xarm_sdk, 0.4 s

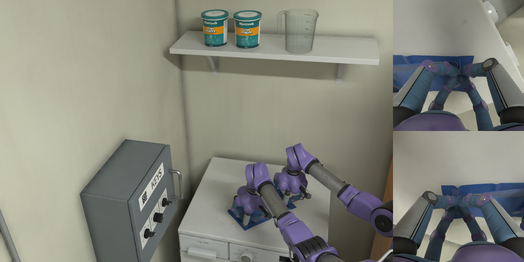R 776 -89 892, 21 -1 -98, 71 69 15, 4, tips 0 -14 174, 11 0 173, 0 10 173, -9 -2 172. L 782 107 871, 21 4 -98, -72 68 -13, 10, tips 0 16 172, 12 0 170, 0 -14 169, -12 0 170. Camera -308 838 2087, 77 -37 -51, -46 -88 -6
right.set_servo_cartesian([776.1, -89.0, 892.1, 171.5, 8.6, 132.6])
right.set_gripper_position(18)
right.move_thumb(0.0, -13.9, 174.5)
right.move_index(11.0, 0.3, 173.1)
right.move_middle(0.1, 9.9, 173.2)
right.move_ring(-9.2, -1.5, 172.2)
left.set_servo_cartesian([782.2, 107.4, 871.4, -172.6, 9.8, -132.4])
left.set_gripper_position(44)
left.move_thumb(0.0, 16.3, 172.1)
left.move_index(12.5, -0.1, 169.7)
left.move_middle(-0.1, -13.6, 169.4)
left.move_ring(-12.0, 0.1, 169.7)

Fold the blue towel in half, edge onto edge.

right.set_servo_cartesian([776.2, -88.8, 892.0, 171.5, 8.6, 132.5])
right.set_gripper_position(0)
right.move_thumb(0.0, -4.4, 168.7)
right.move_index(-2.4, 0.1, 164.4)
right.move_middle(0.1, -3.8, 164.6)
right.move_ring(2.1, -0.3, 164.6)
left.set_servo_cartesian([778.0, 104.7, 871.6, -172.4, 9.6, -132.4])
left.set_gripper_position(73)
left.move_thumb(0.0, 18.8, 175.6)
left.move_index(17.3, 0.0, 174.4)
left.move_middle(0.0, -18.2, 174.2)
left.move_ring(-16.5, 0.1, 174.3)
